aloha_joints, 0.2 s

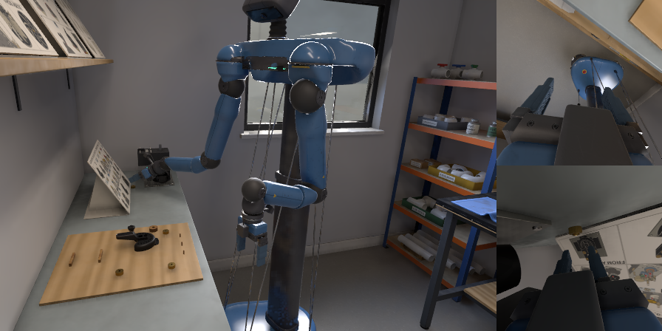R joints 72 13 68 48 -30 124, 346 -761 916, 60 -65 -47, 73 68 0, 34. L joints 5 -20 131 0 -111 -5, 300 234 954, 0 0 -100, 0 -100 0, 94. Torso joints 789. Base. Camera 880 945 1541, -59 -75 -30, -80 60 4
[0.082, -0.353, 2.285, -0.001, -1.930, -0.079, 1.00, 1.253, 0.219, 1.192, 0.836, -0.522, 2.165, 0.36, 0.789, 0.000, 0.000, 0.000]

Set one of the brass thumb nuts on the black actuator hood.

[0.082, -0.353, 2.285, -0.001, -1.930, -0.079, 1.00, 1.253, 0.222, 1.179, 0.848, -0.515, 2.150, 0.36, 0.789, 0.000, 0.000, 0.000]
